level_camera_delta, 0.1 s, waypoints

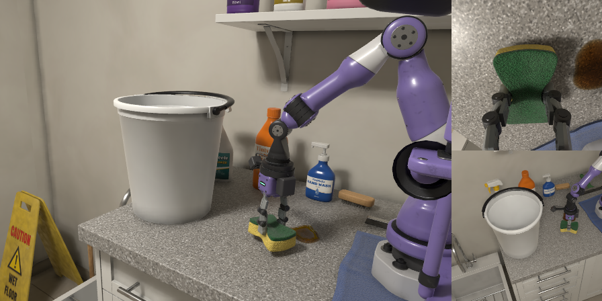R 112 328 637, 0 100 0, 89 0 45, 35. Camera 374, 1 26 97, 100 -4 0

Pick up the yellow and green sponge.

R523515503501482499508
